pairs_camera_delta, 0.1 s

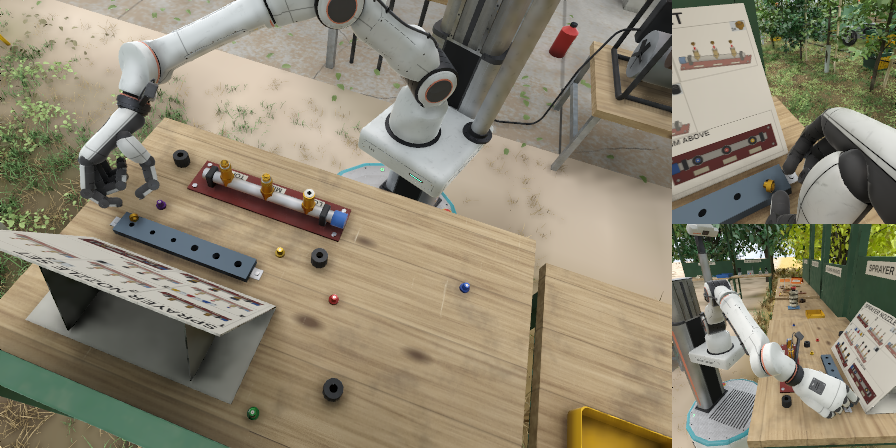R -437 -45 846, 23 90 37, -87 36 -34, 12, tips 24 43 155, 25 90 157, 9 62 105, -14 57 94, -31 55 84. Camera 767, 9 -55 -83

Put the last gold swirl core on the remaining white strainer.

position x=+0 y=+3 z=+1 rotation rx=-4.8 ry=+1.9 rz=-2.0 grip=-1 thumb thumb_x=+0 thumb_y=+0 thumb_z=+0 index index_x=+0 index_y=-1 index_z=+0 middle middle_x=+0 middle_y=+0 middle_z=+0 ring ring_x=+0 ring_y=+0 ring_z=+0 little little_x=+0 little_y=+0 little_z=+0
